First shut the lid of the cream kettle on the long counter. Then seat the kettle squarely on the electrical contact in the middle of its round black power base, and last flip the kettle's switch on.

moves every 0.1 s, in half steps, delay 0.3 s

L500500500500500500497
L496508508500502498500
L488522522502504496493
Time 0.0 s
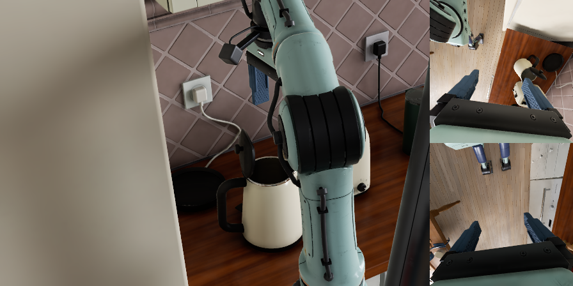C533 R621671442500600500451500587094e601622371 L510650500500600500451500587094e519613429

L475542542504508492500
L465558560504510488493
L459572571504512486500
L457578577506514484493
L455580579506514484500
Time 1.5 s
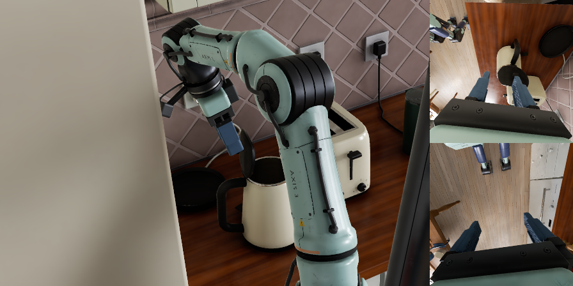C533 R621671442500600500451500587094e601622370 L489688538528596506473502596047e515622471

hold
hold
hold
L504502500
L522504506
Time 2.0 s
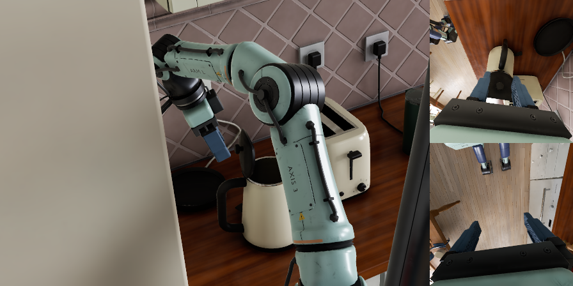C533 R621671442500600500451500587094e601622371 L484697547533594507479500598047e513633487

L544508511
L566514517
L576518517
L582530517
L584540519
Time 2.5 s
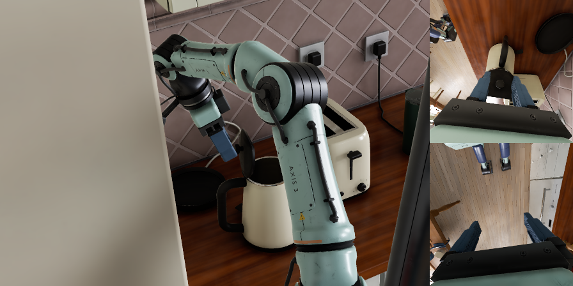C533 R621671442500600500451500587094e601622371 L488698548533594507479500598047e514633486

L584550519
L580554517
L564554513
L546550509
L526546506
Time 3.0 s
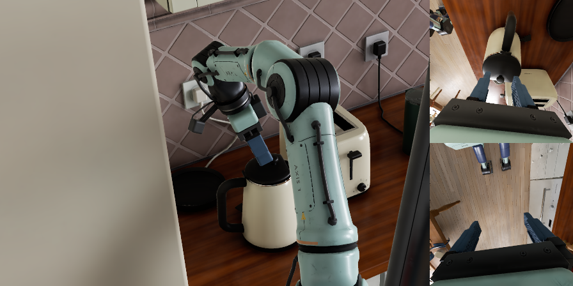C533 R621671442500600500451500587094e601622371 L506705552533594507479500598047e519630484

L512542504
L510540502500500498500
L510536502
L506520502
L498500500
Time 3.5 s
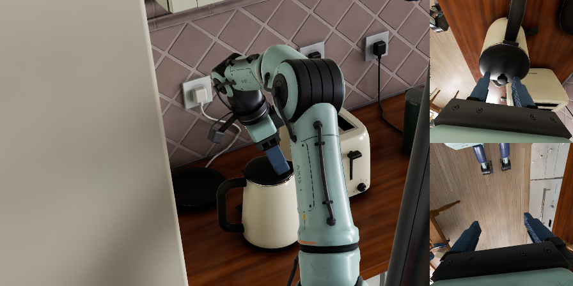C533 R621671441500600500451500587094e601622371 L512712553533594508478500598047e521631485

L470486494
L436474487502500496500
L402474479
L390486474502500496500
L390510476500500496500
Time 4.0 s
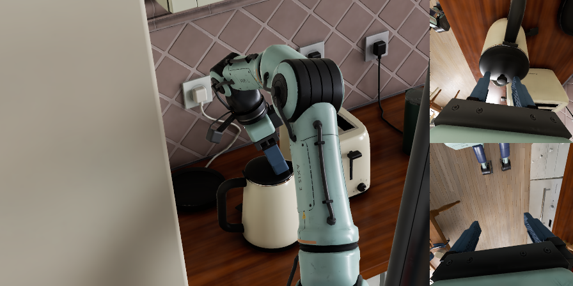C533 R621671442500600500451500587094e601622371 L510711553533594507478501598047e521631485

L398526479500500496503
L422534483
L446530487502500498500
L472520494
L488510498
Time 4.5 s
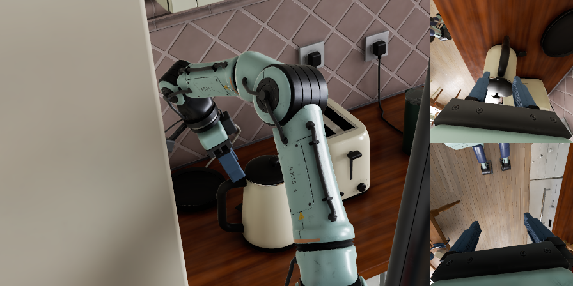C533 R621671442500600500451500587094e601622371 L488711548536593508478501598050e515635489

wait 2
L500500500
L500502500
L508518502
L516538502
L526564504
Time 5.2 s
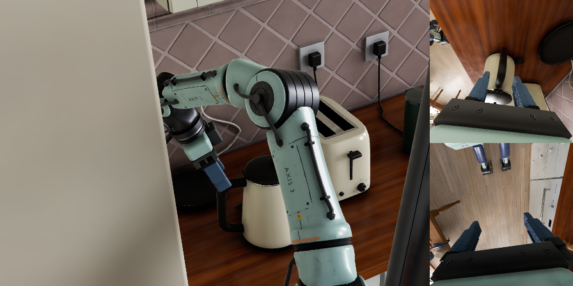C533 R621671442500600500451500587094e601622371 L482714547537593508478500598050e512638491

L530578506500500500497
L530578506
L526568506500500500494
L520548504
L512532502
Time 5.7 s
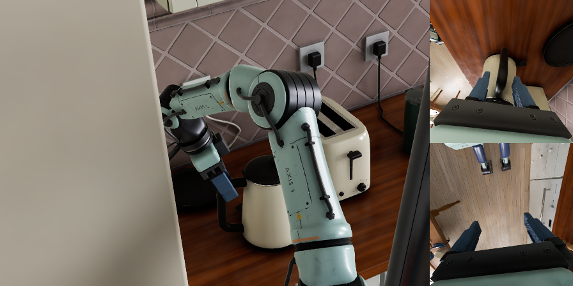C533 R621671442500600500451500587094e601622371 L486723547537593508478500598047e513640493

hold
L502506500
hold
L500500500500500500495
hold
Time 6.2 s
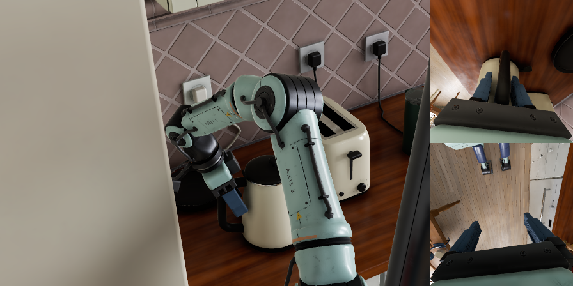C533 R621671442500600500451500587094e601622371 L490734548537593508478500598041e514643496

L500500500500500500464
hold
hold
hold
L500498500
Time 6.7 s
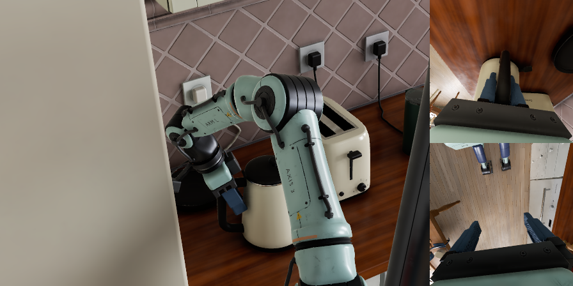C533 R621671442500600500451500587094e601622371 L490734548537593508478500598024e514643496

L502488500500500498500
L502472502500500494500
L500456504502500492500
L496442508
L492444510504500490500
L488448510
L490464508
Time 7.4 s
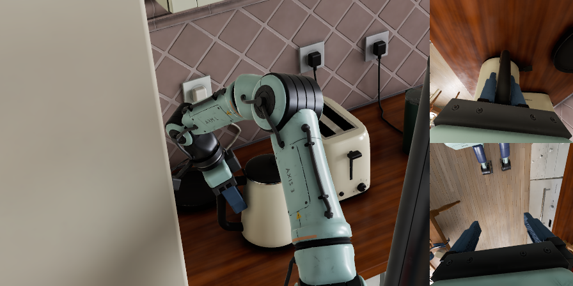C533 R621671442500600500451500587094e601622371 L490732549537593507478501598025e514642496

hold
hold
hold
L502490498502500492500
hold
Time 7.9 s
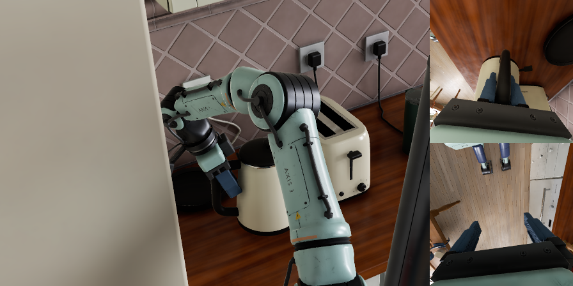C533 R621671442500600500451500587094e601622371 L488724551538592508478500598025e513641495

L502490498502500490500
hold
hold
L498492502502492494500
L494490504502482494500
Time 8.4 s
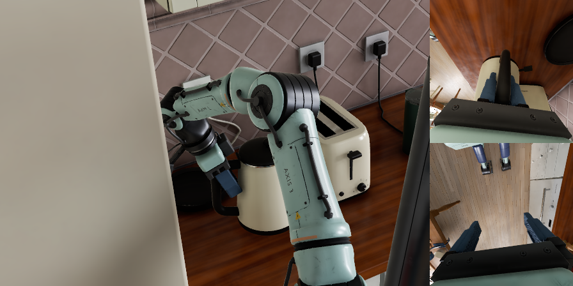C533 R621671442500600500451500587094e601622371 L488724551539592509478500598025e512642495

L488490506500470494500
L484488508500462494500
L482488508500458494500
L480488510500456496500
L482488510500456496500
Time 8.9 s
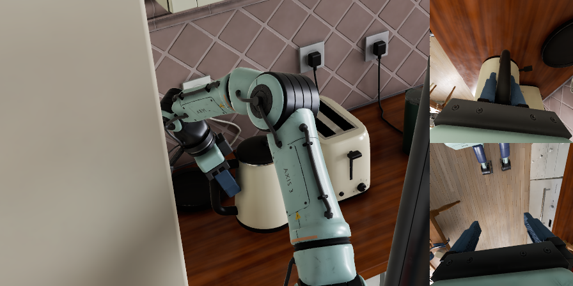C533 R621671442500600500451500587094e601622371 L487724551539591512470500595025e512641494

L482488510500456496500
L482488512502456496500
L482488514502456496500
L484488516502456496500
L484488516502456496500
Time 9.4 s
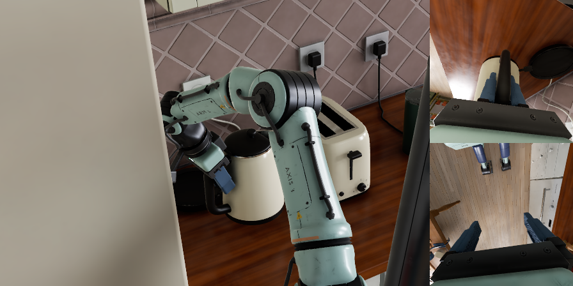C533 R621671442500600500451500587094e601622371 L483723554532592523440501580025e513639492

L486490518504456496500
L488490518504456496500
L488490520504456496500
L488488522504456496500
L488488524506456498500
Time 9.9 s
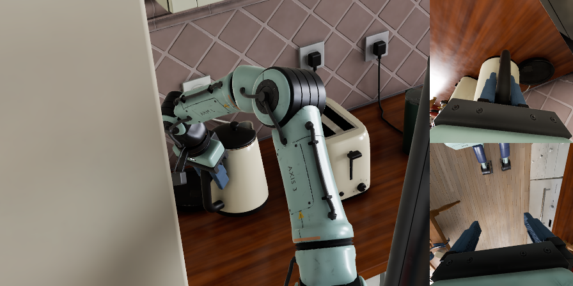C533 R621671442500600500451500587094e601622371 L479723557522593531417502555025e515638491

L490488526506456498500
L492490526506456498500
L492490526506456498500
L492490528508456500500
L492488530508456500500
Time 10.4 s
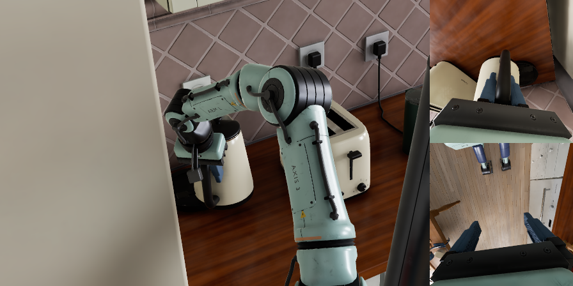C533 R621671442500600500451500587094e601622371 L476723562511593536403502524025e517637492

L492488532508456500500e530518518
L494488534506456500500e534524522
L493488536506456500500e530526522
L493490536506456500500e522528522
L491492536508458500500e518530522
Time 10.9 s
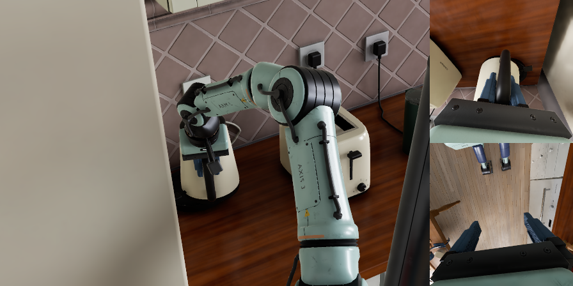C533 R621671442500600500451500587094e601622371 L474723568497593537401501490025e521640494

L492494534508460502500e516532526
L492502530506470502500e508530524
L488508524506480502500e500526520
L490506514e496516512
Le500502504
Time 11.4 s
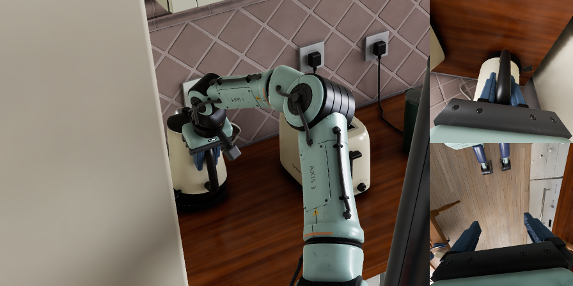C533 R621671442500600500451500587094e601622371 L473724576486593534409502458025e527649501

Le502496498
L500488500506500506500e502490498
Le502494496
L500490500506500506500e502492498
L500488500508500506500e500492498
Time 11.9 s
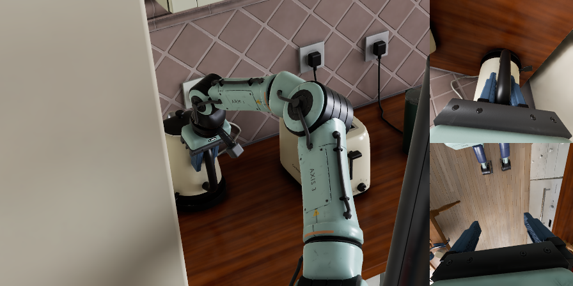C533 R621671442500600500451500587094e601622371 L471726579484593533414503450025e527653504

Le502488498
Le500494498
Le498494500
Le498496500
Le498496500
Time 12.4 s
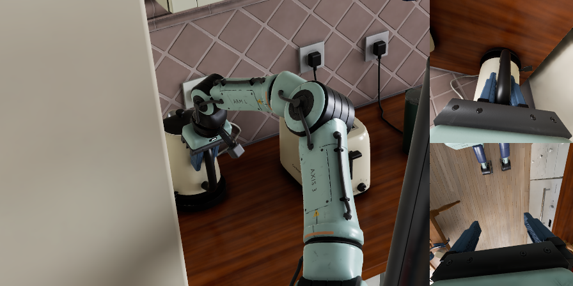C533 R621671442500600500451500587094e600622371 L471726579482592533414501450025e528653503

L500492500e498494502
L502500498e498496504
L502512498506498504500e500500506
L502518496e500502506
L502516498e498502508
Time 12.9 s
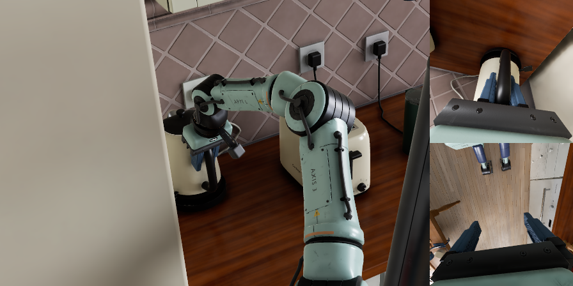C533 R621671442500600500451500587094e601622371 L471727579482592533414501450025e528653503

L500506500e498500506
L502508500500500498524e496502504
Le496502502
hold
L504506500500500500500
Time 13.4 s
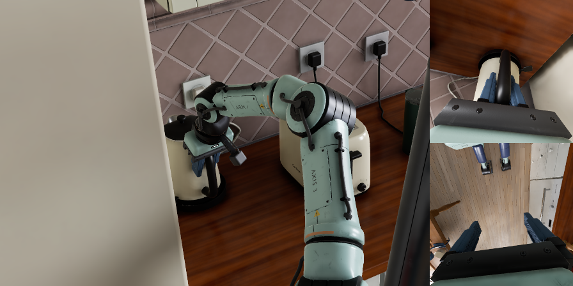C533 R621671442500600500451500587094e601622371 L471730579480592534414500449025e528654504

hold
hold
hold
hold
L510502480500500500503
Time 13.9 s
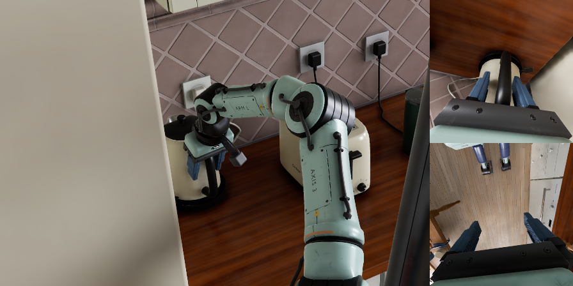C533 R621671442500600500451500587094e601622371 L471731579481592534414501449049e528655504

L523504458500500500507
L541504429
L547508411
L525516404498500500500
L485524410496500500500
